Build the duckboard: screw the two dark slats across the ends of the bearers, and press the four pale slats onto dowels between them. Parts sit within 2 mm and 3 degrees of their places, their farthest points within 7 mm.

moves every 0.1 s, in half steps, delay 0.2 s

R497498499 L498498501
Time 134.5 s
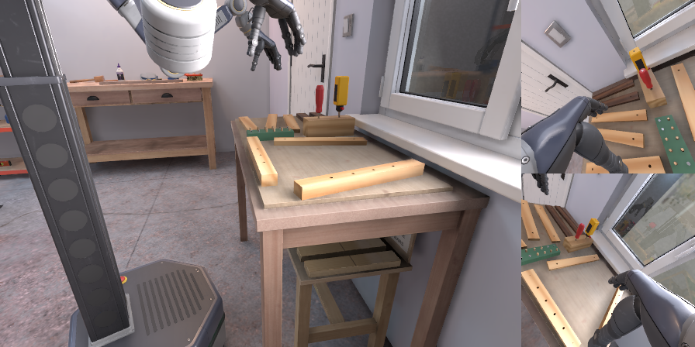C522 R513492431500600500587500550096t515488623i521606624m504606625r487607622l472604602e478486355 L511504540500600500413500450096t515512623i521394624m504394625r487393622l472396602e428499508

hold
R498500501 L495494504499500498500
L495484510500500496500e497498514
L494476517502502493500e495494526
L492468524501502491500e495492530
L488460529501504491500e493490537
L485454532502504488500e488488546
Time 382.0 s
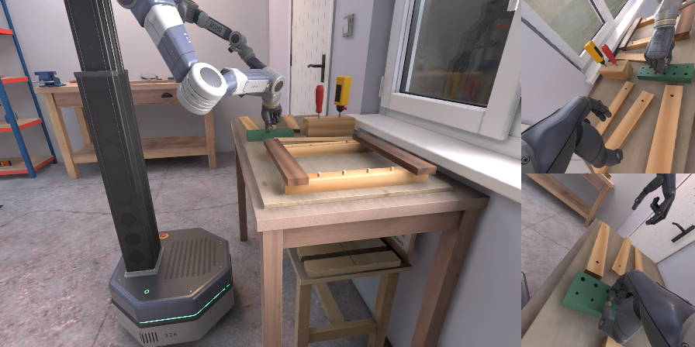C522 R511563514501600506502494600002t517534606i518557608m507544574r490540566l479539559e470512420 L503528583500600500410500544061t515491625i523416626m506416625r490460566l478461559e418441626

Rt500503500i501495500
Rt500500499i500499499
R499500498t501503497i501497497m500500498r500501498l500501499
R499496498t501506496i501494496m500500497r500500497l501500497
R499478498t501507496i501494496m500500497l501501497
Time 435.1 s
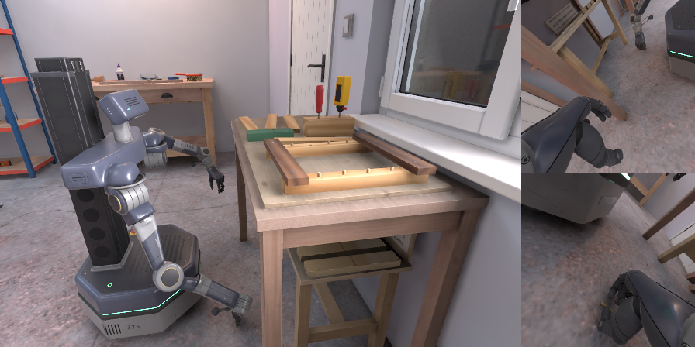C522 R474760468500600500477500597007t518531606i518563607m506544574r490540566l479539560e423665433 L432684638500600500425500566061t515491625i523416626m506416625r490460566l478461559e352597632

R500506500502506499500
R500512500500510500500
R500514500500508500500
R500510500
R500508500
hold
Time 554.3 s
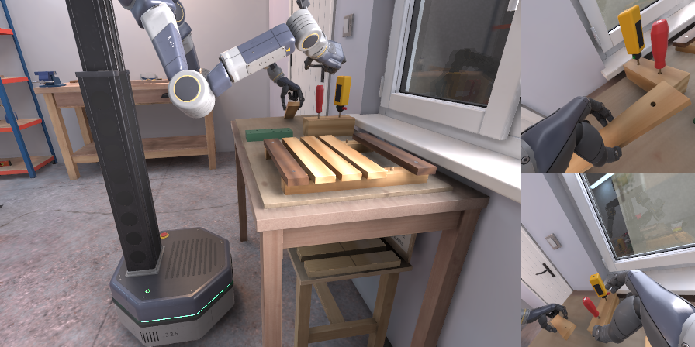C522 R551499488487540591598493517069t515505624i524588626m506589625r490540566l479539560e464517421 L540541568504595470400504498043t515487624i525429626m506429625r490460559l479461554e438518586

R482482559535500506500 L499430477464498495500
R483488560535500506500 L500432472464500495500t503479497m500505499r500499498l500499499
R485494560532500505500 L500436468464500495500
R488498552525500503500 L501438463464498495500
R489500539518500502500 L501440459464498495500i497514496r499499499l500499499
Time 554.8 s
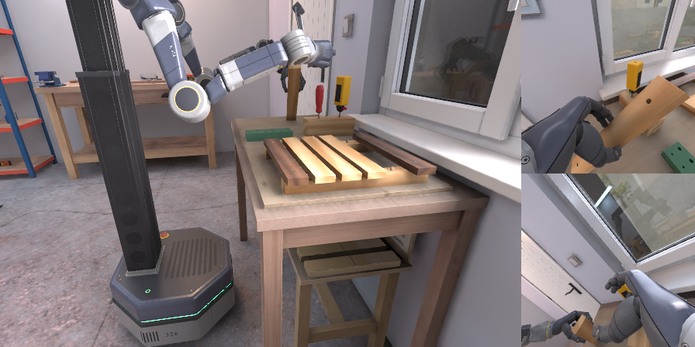C522 R547493505485508599598492516069t515505624i524588626m506589625r490540566l479539560e459523431 L541522560508579440400507495041t515486624i525429626m506430625r490458557l478459552e440517587

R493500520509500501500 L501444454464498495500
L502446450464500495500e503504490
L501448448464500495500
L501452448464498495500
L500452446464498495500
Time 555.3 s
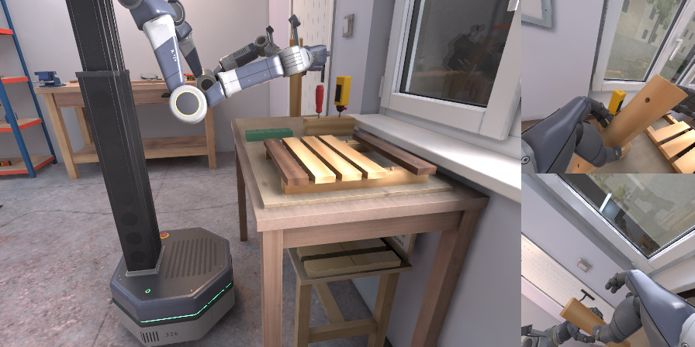C522 R546493510485500599598491515069t515505624i524588626m506589625r490540566l479539560e457524434 L542505547511553416401508492041t515486624i524429626m506431625r490458556l478458551e441519583

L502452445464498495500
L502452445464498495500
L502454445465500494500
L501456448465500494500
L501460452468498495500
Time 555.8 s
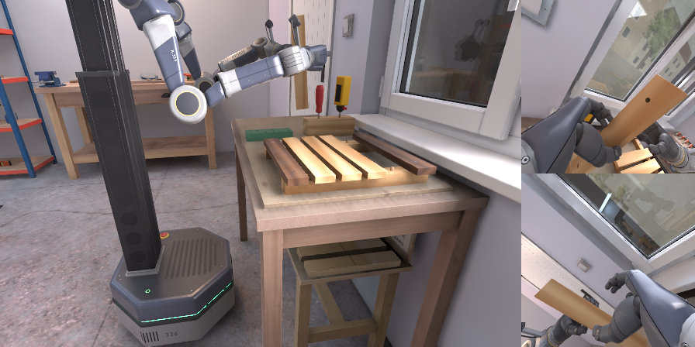C522 R546493510485500599598491515069t515505624i524588626m506589625r490540566l479539560e458524434 L543492533514524404401508488041t515486624i524429626m506431625r490458556l478458551e441522576

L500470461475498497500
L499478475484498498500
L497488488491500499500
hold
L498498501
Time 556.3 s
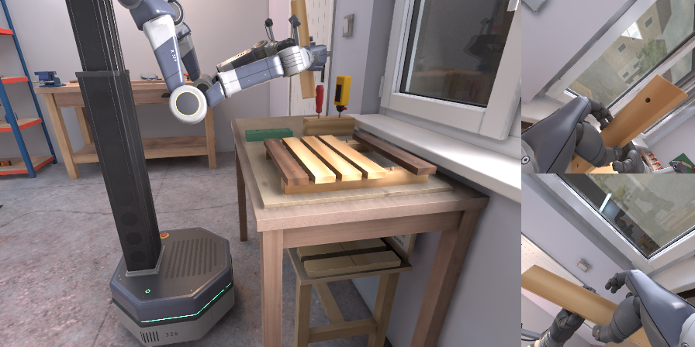C522 R546493510485500599598491515069t515505624i524588626m506589625r490540566l479539560e458524434 L543483522515500401401508485041t515486624i524429626m506431625r490458556l478458551e440523571

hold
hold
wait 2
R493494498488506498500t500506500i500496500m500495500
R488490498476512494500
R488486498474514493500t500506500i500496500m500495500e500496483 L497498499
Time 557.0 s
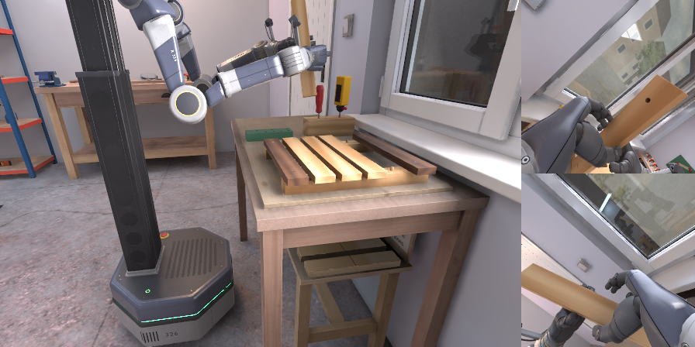C522 R546492510487504599599491513067t515506624i523587626m506588625r490540566l479539560e457524434 L543483522515500401401508485041t515486624i524429626m506431625r490458556l478458551e440523571

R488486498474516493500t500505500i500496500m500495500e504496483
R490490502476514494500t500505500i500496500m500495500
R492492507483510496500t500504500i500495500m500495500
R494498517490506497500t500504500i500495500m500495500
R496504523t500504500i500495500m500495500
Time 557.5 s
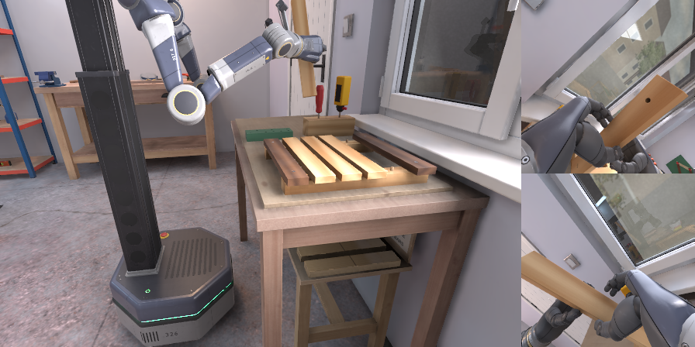C522 R544491510500526597599488503050t515514624i523580626m506579625r490540566l479539560e458523431 L543483522515500401401508485041t515486624i524429626m506431625r490458556l478458551e441524571

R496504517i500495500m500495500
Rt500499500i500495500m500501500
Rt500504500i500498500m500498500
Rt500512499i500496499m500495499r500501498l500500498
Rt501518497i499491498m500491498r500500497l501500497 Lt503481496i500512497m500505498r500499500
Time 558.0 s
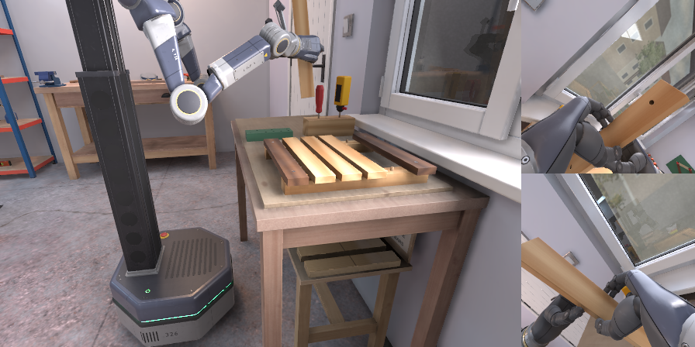C522 R544492514502528596599488502046t515515624i524576626m506577625r490540566l479539560e458523432 L543483522515500401401508485036t515483624i523431625m506433624r490458556l478458551e441524571

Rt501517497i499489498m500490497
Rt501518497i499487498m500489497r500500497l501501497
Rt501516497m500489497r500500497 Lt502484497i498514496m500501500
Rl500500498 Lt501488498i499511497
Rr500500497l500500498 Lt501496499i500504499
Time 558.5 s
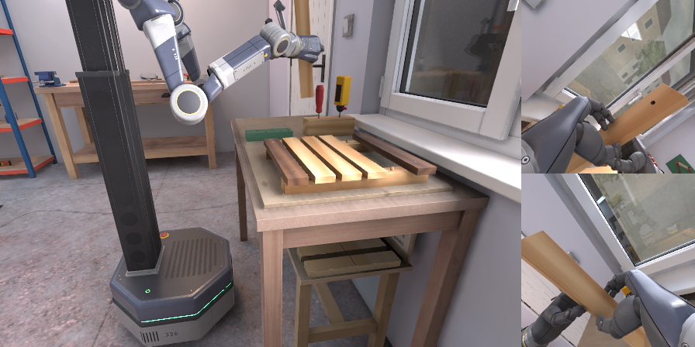C522 R544492513502528596599488502041t515520624i524576626m506576625r490540561l479540556e458523432 L543483522515500401401508485032t516481624i524430626m506438622r490457556l478458551e441524571

Lt500501500i500499500m500499500
Rt501513497i499489498m500492498r500501497l500501498 Lt499504500i500492501m500497500
Rt501508499i500492499m500495500l500501498 Lt499505500i500492501m500496500
Rt501506499i500493499m500495500 Lt499503500i500494500m500495500
Rt501505499i500492499m500496500r499501499l500501499 Lt499510500i500487500m500483502r500502503l501502504
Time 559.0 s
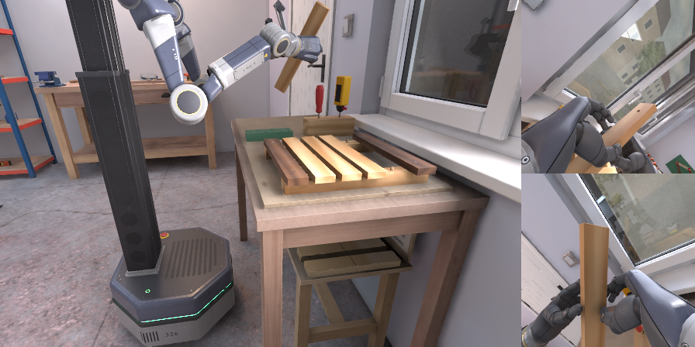C522 R544492514501528596599488502010t516538621i523565624m506562623r491541557l479541552e458523432 L543483522515500401401508485041t516487624i524427626m506435622r490457556l478458551e441524571

Rt501506498i500492498m500495499l500501499 Lt499514500i500485499m500479502r500501503l500501503
Rt501504499i500493499m500497500 Lt499513500i500489500m500482502r500502506l501502506
Rt500498501i500498500m500500501r500501499 Lt499509500r500501504l500500503
R499498496497500499500t500494503m500502502 L497500503i500499500r500500502l500500503
R499494477493500498500t499496502m500500501r500502499 L497504520t500501500r500500502l500500502
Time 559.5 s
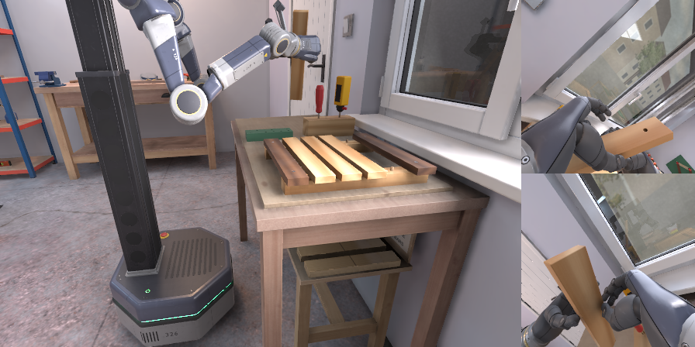C522 R544492514501528596599488502002t516541621i523558624m506558623r490542556l478542551e458523432 L543483522515500401401508485077t514504624i524412626m506413625r490459562l478460556e441524571

R503492454487500499500t500499501i500499501 L498510539502500499500t501494501r500500502
R517506433477500501500t500503499i500498500m500497499 L497512553516504498500t501491501
R528524423468498500500t500504499i500497500r500500501 L494512556529508497500m500499500r500500502l501500501
R519522450478498500500t500505499i500496499m500497500r500499501l500500501 L495508536t500495500e510486531
R504506483t500505499m500497500 L498502512506502500500
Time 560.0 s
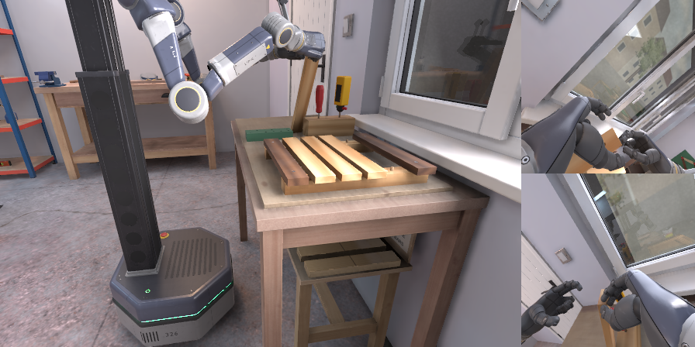C522 R548495498501546589599488505000t516541621i523556624m506556623r490543556l478542551e461520426 L543487534512513402401511489069t515496625i524412625m506412625r490459565l478461559e442522575

Rt501505498i499497499m500497499 L496498500502500499500r500501501l500500501
R496498501t501506498i499496499m499496499 L496498500
Rt500502500i500498500m500498500l501500499
Rt500497501i501500500m500501501r500501499
R497498499t499495503i501500501m500500502r500498509l501497508
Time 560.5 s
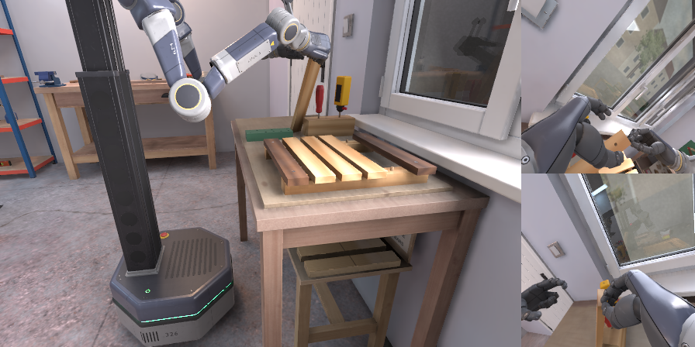C522 R548495497501547588599488505000t516544621i523554624m506553623r490542557l478542552e462520425 L543487534512514402401511490068t515494625i524412625m506412625r490460566l478461560e442521577

R497498499t499497503i501499501m500499502
Ri500498501m500497501
Rt500502501i500496500m500497500
Rt500502500i499499500m500499500
Rt501509497i499496499m500496498r500500499l500501499
Rt502516493i498493497m499492496r500500497l501500497
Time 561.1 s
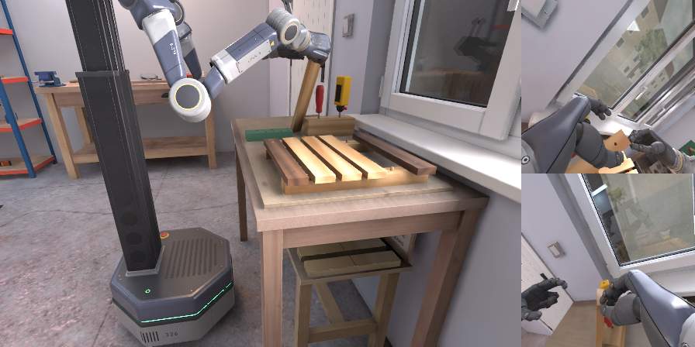C522 R548495497501547588599488505000t515541625i524552625m506552625r490540566l479539560e462520425 L543487534512514402401511490068t515494625i524412625m506412625r490460566l478461560e442521577

Rt502516494
Rt502515494i498493497m499492496r500500497l501500497 L497506497503496501500t500499500i500501500m500501500
Rt502516494i498492497r500500497l501500497 L493522492508488503500t500493500i500504500m500504500r500500499l501500499
L489538487513482506500t500499500i500501500m500501500r500499500l501500500
Rr500500497l500500498 L489548483517478506500t500492500i500505500m500505500r500500499l500500499
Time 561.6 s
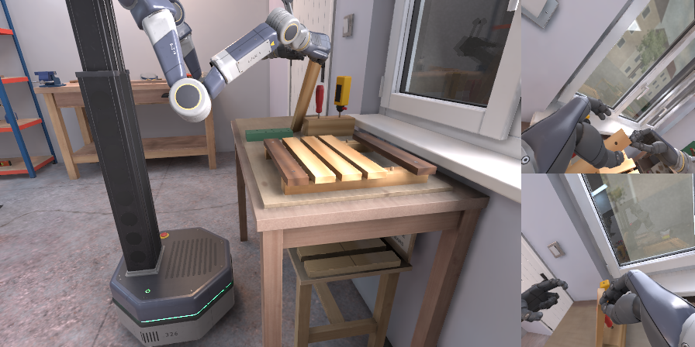C522 R548495497501547589599488505000t515545623i523551625m505550624r490540561l480539555e462520425 L542491533518518403402510484062t515491625i524414625m506414625r490460566l479461559e440522576

Rr500501497l500500498 L490554480520474507500t500502500i500499500m500499500r500500501l500501500
Rt502515493m500492496l500501498 L492554475520472507500i500499500
Rt502512495i498493497m501494497r500501497l500501498 L499550470518474508500
Rt501504498i499497499m501498499l500501498 L507542463519474510500
Rt500500499i500499500m501500500r499501498l500501499 L514534460518476508500
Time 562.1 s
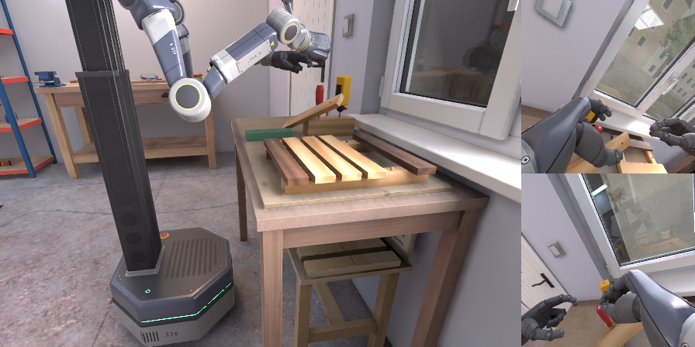C522 R548495497501547589599488505000t515545623i524551625m506550625r490541557l479540552e462520425 L542506527538537415408508462064t515492625i524414625m506413625r490460566l479461559e429527567

Rr499501501l500501501 L518524463512484504500
Rt500502499r500501502 L513516473507490502500
Rr500500503l500500502 L506506489
Rl500500502 L499500498
hold
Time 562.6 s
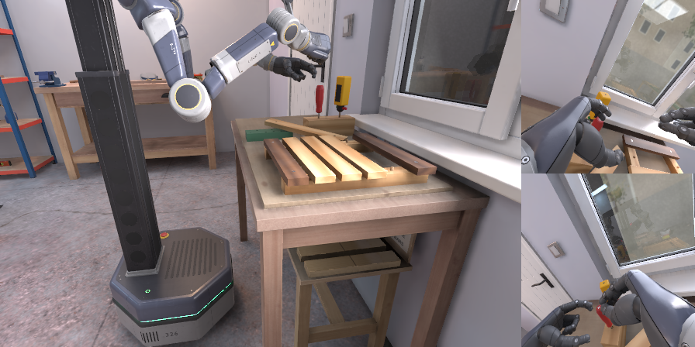C522 R548495497501547589599489505000t515542623i524551626m506550625r490542558l478541553e462520425 L546511520546544423412509453064t515492625i524414625m506413625r490460566l479461559e431528564

Rr500500501l501500501
hold
Ri499498499
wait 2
R501500480507498502500t499500500i500501500m500501500r500499501 L481494497507498508500t500499500i500501500m500501500
R506504455514496503500t499486502i502514502m500515502r500500502l500500502 L465490494516494518500t500493500i500504500m500504500r500500499l500499499
R510506427523494504500t500470502i501525502m501528502r500500502 L458496493520492522500t500498500i500501500m500501500l500499500
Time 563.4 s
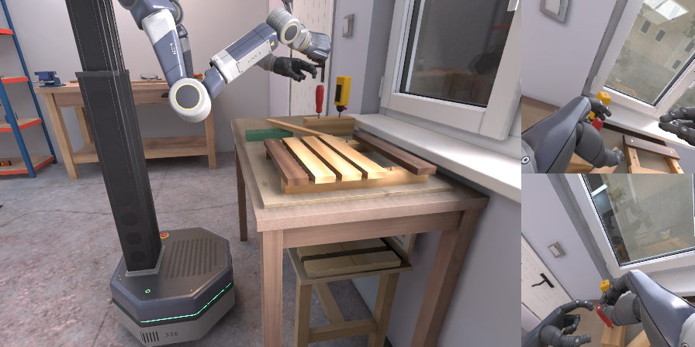C522 R548495496500545589599489506000t515542624i524551625m506551625r490542560l479541554e461520425 L544511520545547424412508452064t515492625i524414625m506413625r490460566l479461559e431528563

R513506409530490505500t500466500i501532500m500529500r500500502 L458506493521490526500t500491499i499505500m500505500r500500498l500499499
R517508401532490505500i499523499m500522499r500500502l500500502 L467520494522490528500t500502500i500499500m500500501r500500501l500500501
R517508401532490505500i499514498m499513499r500500502 L478532498522490528500i500499500r500500501
R515506406532490505500r500500502 L487538499522490528500t500505500m500498500
R514504415530490505500l500499501 L493540498524490527500l501500500
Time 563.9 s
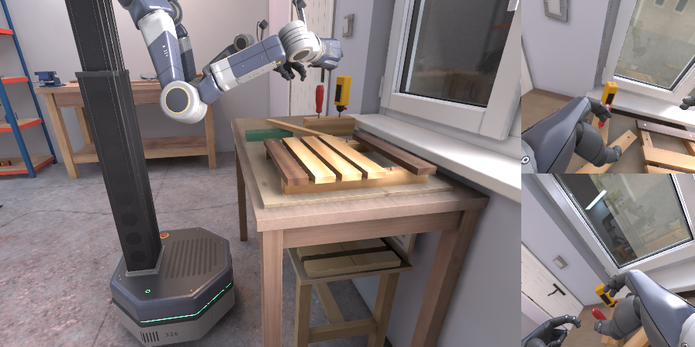C522 R552497471491519598599491511063t515507624i524586626m506585626r490541564l478540557e459520423 L535516519537571440417497445057t515488625i524416625m506416626r490460566l478461559e437526563

R509504434523492504500r500499501e520482479 L495542498524490527500
R505502457514496503500r500499501 L497542497522490528500
R501500480507498502500l501500501 L497542497521490526500e551478499
R499498496l501500501 L499542498521490526500
L500542500522490528500
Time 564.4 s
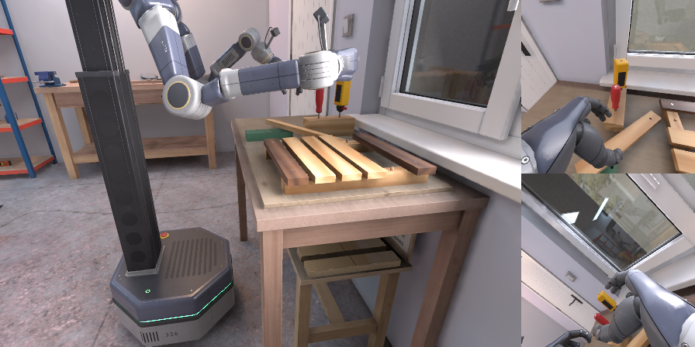C522 R554497455485500599599491515067t515506624i524588625m506588626r490540565l478540559e462517419 L534527519523588459424490436060t515491624i524416625m506415625r490460566l479461559e449522563

L499544498522490528500
L501544497524490527500
L501544497524492527500
L501544497521492526500
L501544497521490526500
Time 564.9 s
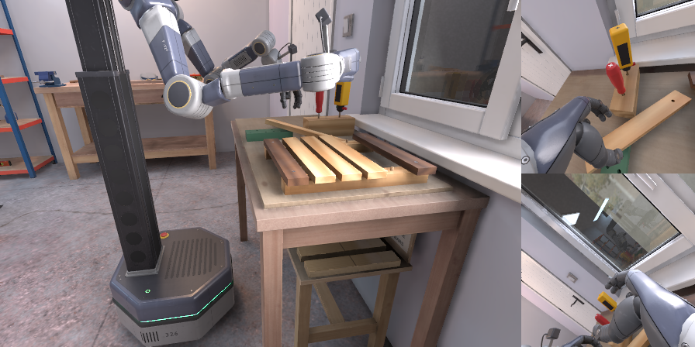C522 R554497455485500599598491515067t515506624i524588625m506588626r490540566l479540559e462517419 L533541519499599484435487425060t515491624i524416625m506415625r490460566l479461559e462515557

L500540500517492521500
L500534500512494515500
L498520501
L498504501501500502500
L497498503500500500500
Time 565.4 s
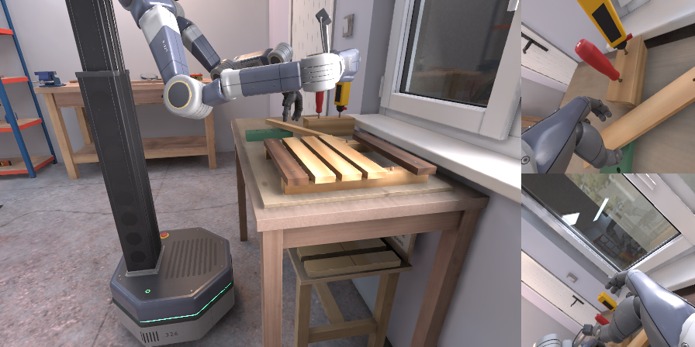C522 R554497455485500599598491515067t515506624i524588625m506588626r490540566l479540559e462517419 L533551518482598497442487419060t515491624i524416625m506415625r490460566l479461559e468510550

hold
hold
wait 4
R497498503 L498500501
L501500502
hold
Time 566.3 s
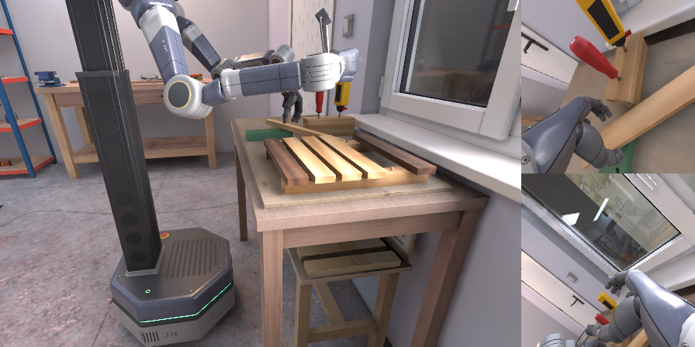C522 R554497455485500599598491515067t515506624i524588625m506588626r490540566l479540559e462517419 L533552519482598497442487419060t515491624i524416625m506415625r490460566l479461559e468509550

hold
hold
L498510501
L498522501
L498526501
L498522501
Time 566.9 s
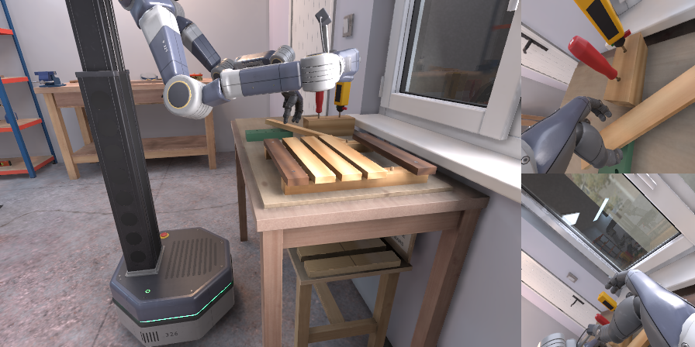C522 R554497455485500599598491515067t515506624i524588625m506588626r490540566l479540559e462517419 L534553519482598497442487419060t515491624i524416625m506415625r490460566l479461559e468510550

L499512503
hold
hold
hold
L496502501t500495500i500505500m500505500
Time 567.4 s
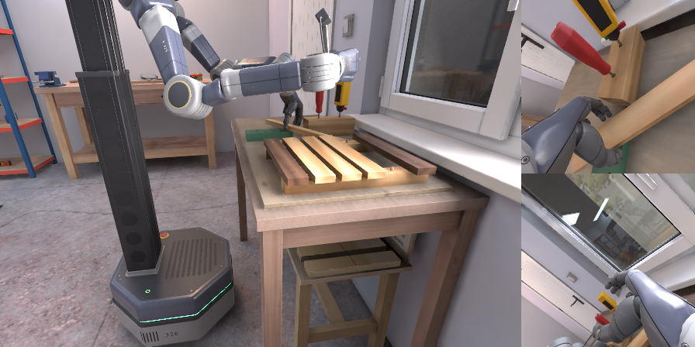C522 R554497455485500599598491515067t515506624i524588625m506588626r490540566l479540559e462517419 L534557519482598497442487419060t515491624i524416625m506415625r490460566l479461559e467510549

L498506501
L498504501t500495500i500505500m500505500
Lt500496500i500505500m500505500
Lt500496500i500505500m500505500
Lt500496500i500505500m500505500
Lt500501500i500501500m501500500
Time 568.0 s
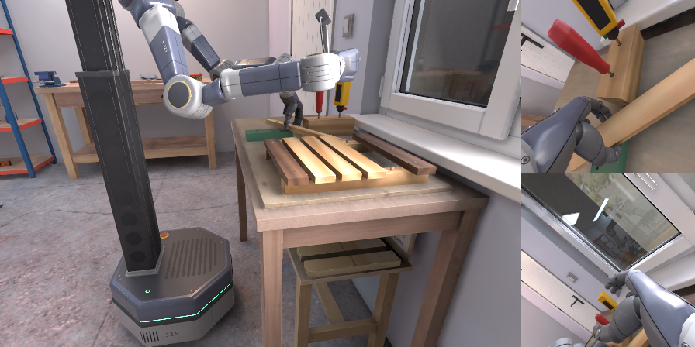C522 R554497455485500599598491515067t515506624i524588625m506588626r490540566l479540559e462517419 L534558518482598497442487419048t515485624i524423625m506422625r490460566l479461559e467510549

Lt500493499i500503499m500502499r500500499l500500499
Lt501485498i499506499m500506498r500500497l500500497
L496496501t501480497i499509499m500509498
L495486504t501482497r500500497
L488476509t501481496i499511498m500510497r500500497l501499498
L475478518499504498500l501499498
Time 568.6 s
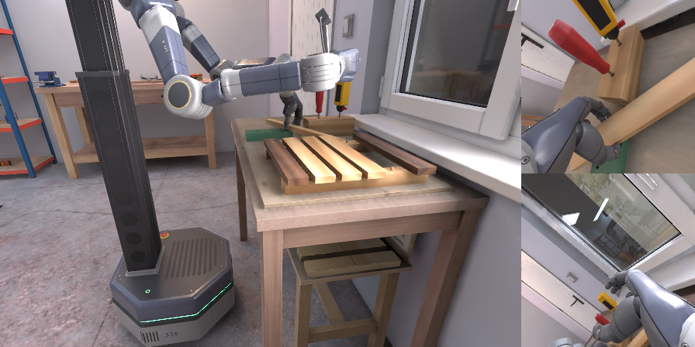C522 R554497455485500599598491515067t515506624i524588625m506588626r490540566l479540559e462517419 L533556519482598497442487419043t515482624i524424626m506424625r490460563l479461557e467510549

L461486526500508496500r500500497l501499498
L454492531501518491500m499509498r500500497l500500498e451534545
L454496531499526487500
L455498528499528486500r500499497l500500498
L455500526500528485500
